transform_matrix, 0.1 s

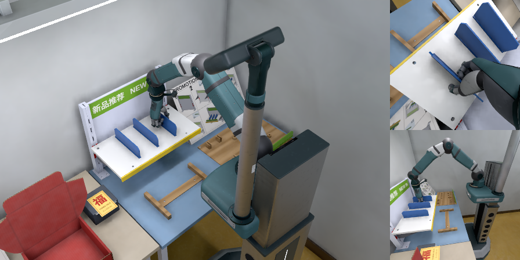R 604 18 207, 6 -60 -80, -8 79 -60, 5, tips 16 45 122, 23 63 89, 5 66 92. Base. Camera -626 809 1466, 58 -45 -68, -62 -79 0
matrix: -0.995 -0.084 0.060 0.604 -0.103 0.794 -0.599 0.018 0.002 -0.602 -0.799 0.207; gripper: 0.005; thumb: 0.016 0.045 0.122; index: 0.023 0.063 0.089; middle: 0.005 0.066 0.092
base: 0.000 0.000 0.000

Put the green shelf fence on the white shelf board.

matrix: -0.995 -0.083 0.060 0.603 -0.103 0.794 -0.599 0.020 0.002 -0.602 -0.799 0.236; gripper: 0.004; thumb: 0.017 0.046 0.122; index: 0.023 0.064 0.089
